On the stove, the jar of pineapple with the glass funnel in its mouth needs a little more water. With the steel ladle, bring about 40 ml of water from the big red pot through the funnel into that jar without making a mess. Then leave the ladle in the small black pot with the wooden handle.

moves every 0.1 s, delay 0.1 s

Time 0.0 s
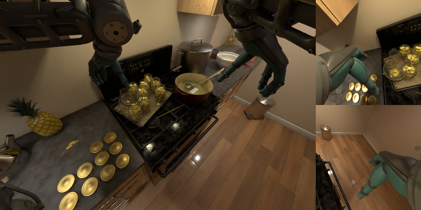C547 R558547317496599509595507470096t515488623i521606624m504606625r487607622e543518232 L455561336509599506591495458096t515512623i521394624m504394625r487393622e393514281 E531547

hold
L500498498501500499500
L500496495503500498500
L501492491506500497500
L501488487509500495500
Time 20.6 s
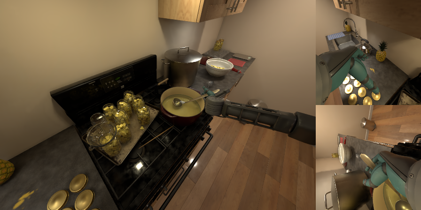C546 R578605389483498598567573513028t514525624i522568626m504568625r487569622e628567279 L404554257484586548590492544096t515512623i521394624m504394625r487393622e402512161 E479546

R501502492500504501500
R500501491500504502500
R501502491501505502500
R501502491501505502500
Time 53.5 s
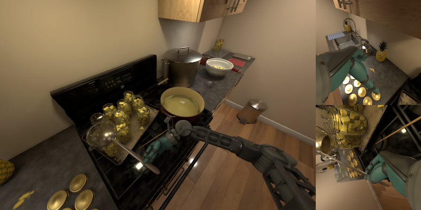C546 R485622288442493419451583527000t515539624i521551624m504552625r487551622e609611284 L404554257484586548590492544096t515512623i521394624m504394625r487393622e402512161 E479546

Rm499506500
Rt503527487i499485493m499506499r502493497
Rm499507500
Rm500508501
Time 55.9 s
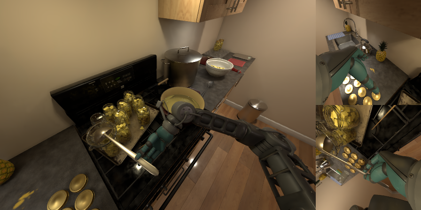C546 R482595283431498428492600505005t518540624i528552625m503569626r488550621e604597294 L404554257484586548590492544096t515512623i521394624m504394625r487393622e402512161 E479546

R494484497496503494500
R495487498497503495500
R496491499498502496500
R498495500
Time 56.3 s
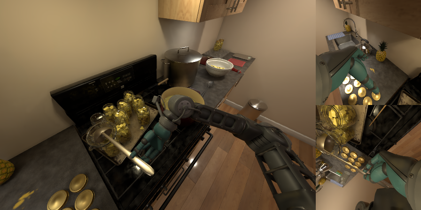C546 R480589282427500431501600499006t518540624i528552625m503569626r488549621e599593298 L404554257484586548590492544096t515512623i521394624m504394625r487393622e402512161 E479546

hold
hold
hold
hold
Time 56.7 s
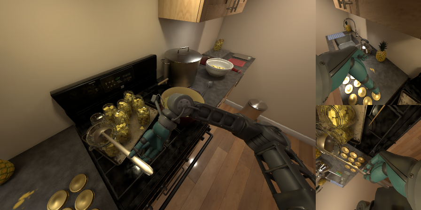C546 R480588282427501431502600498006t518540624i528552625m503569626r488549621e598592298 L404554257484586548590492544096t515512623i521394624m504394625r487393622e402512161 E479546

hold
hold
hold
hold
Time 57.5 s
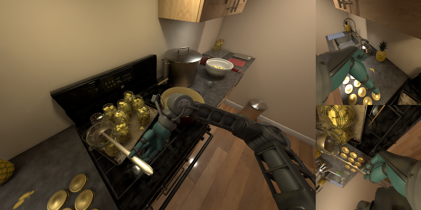C546 R480588282427501431502600498006t518540624i528552625m503569626r488549621e598592298 L404554257484586548590492544096t515512623i521394624m504394625r487393622e402512161 E479546

hold
hold
hold
hold
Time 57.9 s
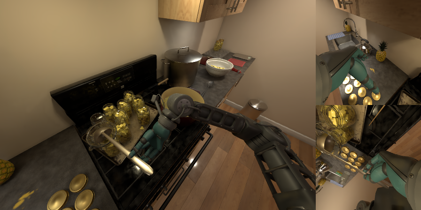C546 R480588282427501431502600498006t518540624i528552625m503569626r488549621e598592298 L404554257484586548590492544096t515512623i521394624m504394625r487393622e402512161 E479546

hold
hold
hold
hold
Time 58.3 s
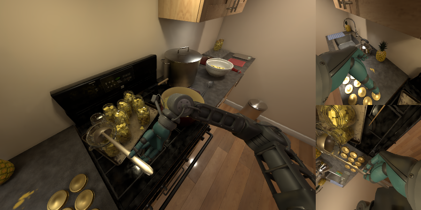C546 R480588282427501431502600498006t518540624i528552625m503569626r488549621e598592298 L404554257484586548590492544096t515512623i521394624m504394625r487393622e402512161 E479546

hold
hold
hold
hold
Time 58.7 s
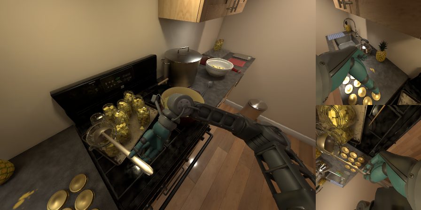C546 R480588282427501431502600498006t518540624i528552625m503569626r488549621e598592298 L404554257484586548590492544096t515512623i521394624m504394625r487393622e402512161 E479546

hold
R498497499499501499500
R497494498498502498500
R495491497497503497500
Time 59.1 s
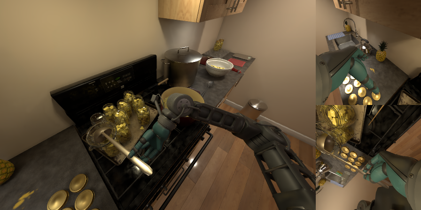C546 R479587282427501432504600497006t518540624i528552625m503569626r488549621e598592299 L404554257484586548590492544096t515512623i521394624m504394625r487393622e402512161 E479546

R493488496496504495500
R491484496495506494500
R489482496494507493500
R487481497492507492500e485483508
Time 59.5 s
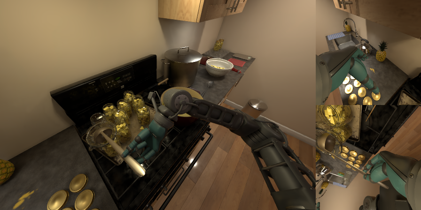C546 R476581280422502438511599489006t519540624i528552625m503569626r488549621e594589301 L404554257484586548590492544096t515512623i521394624m504394625r487393622e402512161 E479546

R485480497491508492500e483482508
R485479498491508492500
R486480498491508492500
R485480500491509493500
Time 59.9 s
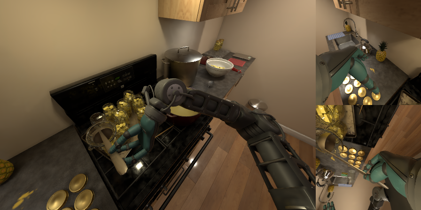C546 R469572277415505447522594474006t519540624i528552625m503569626r488549621e588581301 L404553255484586549590492543096t515512623i521394624m504394625r487393622e401511158 E479546

R484480501490509493500
R484481503490509493500
R484482504490509493500
R485483505489509494500
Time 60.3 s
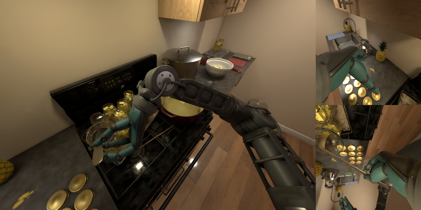C546 R462564278409507458527586457006t519540624i528552625m503569626r488549621e580575303 L404553255484586549590492543096t515512623i521394624m504394625r487393622e401511158 E479546

R485484507489509494500
R485484508489509494500
R485484509489509495500
R486485511488509495500
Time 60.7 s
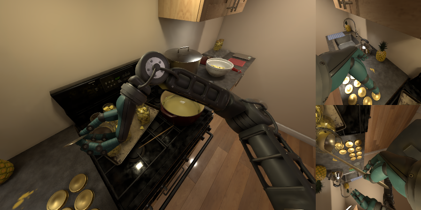C546 R455557281405510469528574439006t518540624i528552625m503569626r488549621e574571303 L404553255484586549590492543096t515512623i521394624m504394625r487393622e401511158 E479546

R487486512488509495500
R488487514488510496500
R488488514488510496500
R489489515487509496500
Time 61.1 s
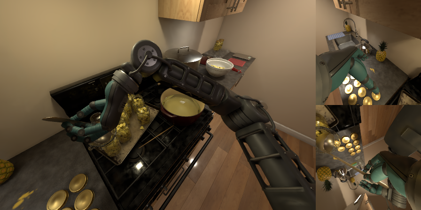C546 R450551287403512481522559422006t518540624i528552625m503569626r488549621e569567303 L404553255484586549590492543096t515512623i521394624m504394625r487393622e401511158 E479546

R490489516487509497500
R492490518488509498500
R494490518488509498500
R495490519487509498500
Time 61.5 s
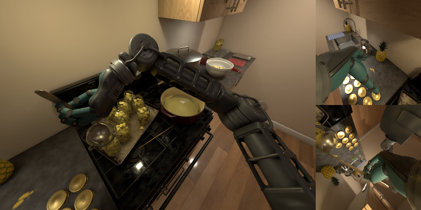C546 R446546295401514492513542410005t518540624i528552625m503569626r488550621e566566303 L404553255484586549590492543096t515512623i521394624m504394625r487393622e401511158 E479546

R496489520487509498500
R498488520488509498500
R500487520489509499500
R502487521489508500500
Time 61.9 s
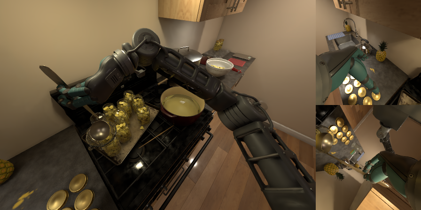C546 R445541304401516502502523403005t518540624i528552625m503569626r488550622e565565303 L404553255484586549590492543096t515512623i521394624m504394625r487393622e401511158 E479546

R504486520489507500500
R505488517491506500500
R505490514493506500500
R503493511495504500500
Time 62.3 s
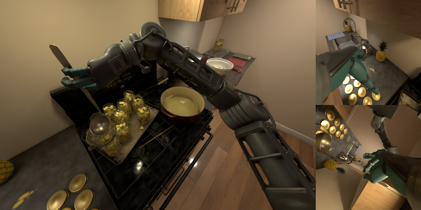C546 R446536312402517510492509401005t518540624i528551625m503569626r488551622e566564303 L404553255484586549590492543096t515512623i521394624m504394625r487393622e401511158 E479546

R502495508496503501500
R501497504
hold
hold
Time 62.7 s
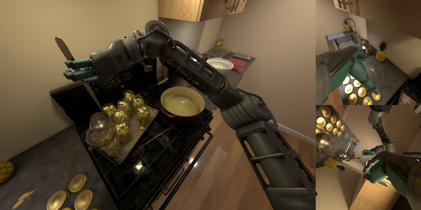C546 R447534315402517513488504401005t518540624i528551625m503569626r488551622e567564303 L404553255484586549590492543096t515512623i521394624m504394625r487393622e401511158 E479546

R500500500500500499500
hold
hold
B500499500
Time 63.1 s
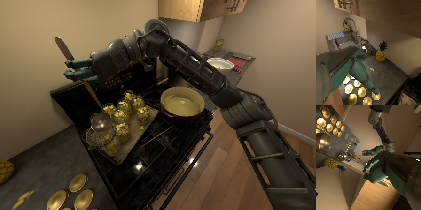C546 R447534315402518513488504401005t518540624i528551625m503569626r488551622e567564303 L404553255484586549590492543096t515512623i521394624m504394625r487393622e401511158 E479546

B503493500
B509482500
B514469500
B519457500
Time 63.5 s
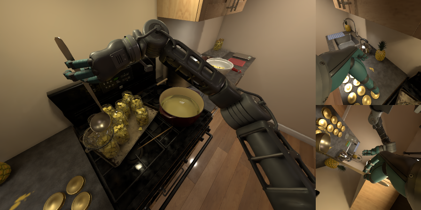C546 R449534319402518512489504401005t518540624i528551625m503569626r488551622e569564306 L406553258484586548590492544096t515512623i521394624m504394625r487393622e404511160 E480546

B523450499
B525446499
B525446500
B524449500
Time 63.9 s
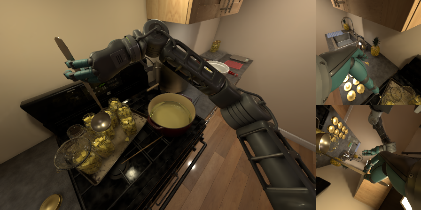C546 R450534318402518511489504401005t518540624i528551625m503569626r488551622e568563304 L407553256484586548589492544096t515512623i521394624m504394625r487393622e404511157 E479546

B521456500
B516466500
B510478500
B504491499
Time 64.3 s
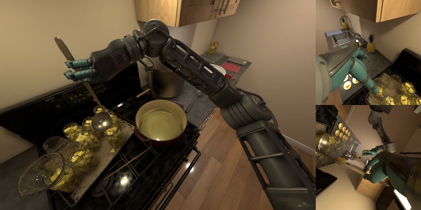C546 R447535317403518513487504401005t518540624i528551625m503569626r488552622e566565303 L403554257485586549590492542096t515512623i521394624m504394625r487393622e399512159 E479546

hold
hold
hold
hold
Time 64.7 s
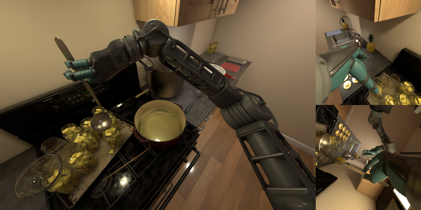C546 R448534317402518512488504401005t518540624i528551625m503569626r488552622e568563305 L404553256484586548590492543096t515512623i521394624m504394625r487393622e403511160 E479546

hold
hold
R504501505499502500500
R509502511498505501500
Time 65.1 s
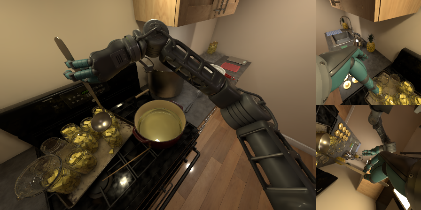C546 R448534317402518512488504401005t518540624i528551625m503569626r488552622e568563305 L405553256484586549590492543096t515512623i521394624m504394625r487393622e403511159 E479546

R515503518497507502500
R520504525497510502500
R526505530496512503500
R530506533495514503500
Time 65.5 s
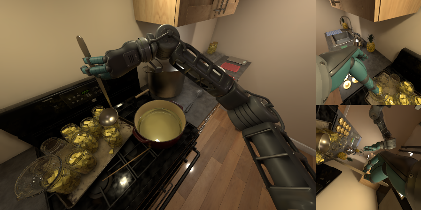C546 R455535326404516524475499403005t518540624i528551625m503569626r488552622e575566305 L405553256484586549590492543096t515512623i521394624m504394625r487393622e403511159 E479546

R531507535494515504500
R531507535494515504500
R531508535494515503500
R532508534495515503500
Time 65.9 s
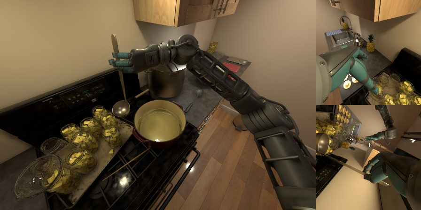C546 R469538342411514543455489411005t518540624i528551625m503569626r487552622e589570303 L405553256484586549590492543096t515512623i521394624m504394625r487393622e402511159 E479546

R531509534495516504500
R531509533495516504500
R530510533495515503500
R530510532495514503500
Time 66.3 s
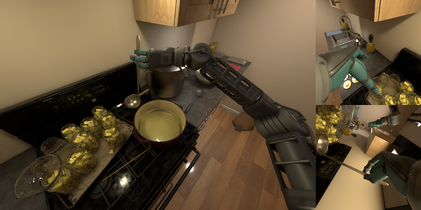C546 R484542357423513562437480425005t518540624i528551625m503569626r487552622e600573299 L405553256484586549590492543096t515512623i521394624m504394625r487393622e402511159 E479546

R529511532495514504500
R528512532495514504500
R526513532495514503500
R525515533495513503500
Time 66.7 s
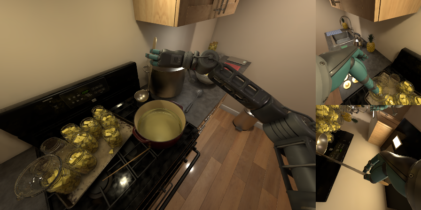C546 R497547372437515576424471442005t518540624i528551625m503569626r487553623e608575295 L405553256484586549590492543096t515512623i521394624m504394625r487393622e402511159 E479546

R524516532496512504500
R522516531496512504500
R520516529496511503500
R518514526497510503500
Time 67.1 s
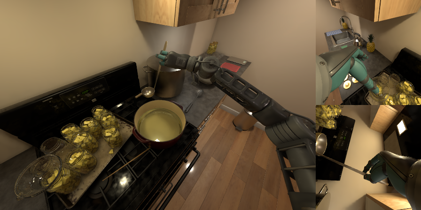C546 R508555386450517585417464459005t517540624i528551624m503569626r487553623e610577293 L405553256484586549590492543096t515512623i521394624m504394625r487393622e402511159 E479546

R514511520497508502500
R509508514498505502500
R505503507
hold
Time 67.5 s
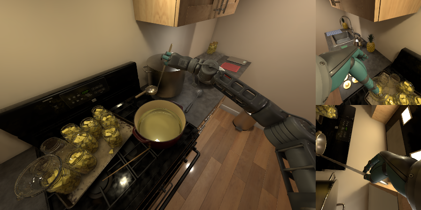C546 R514559394458518589414460468005t517539624i527550624m503569626r487553623e610579293 L405553256484586549590492543096t515512623i521394624m504394625r487393622e402511159 E479546

R500499500
hold
R499500500
R499505499500501499500
